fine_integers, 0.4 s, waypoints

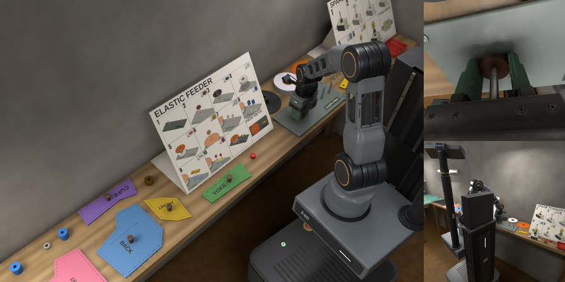R -73 -352 828, 0 0 -100, -99 -14 0, 39. Base. Camera 826 333 1906, -39 -53 -75, -81 58 0
-7251,-35198,82833,-23686,20587,-6,3866,0,0,0

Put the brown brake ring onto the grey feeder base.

-7254,-35199,82822,-23688,20590,-8,5366,-9,0,0
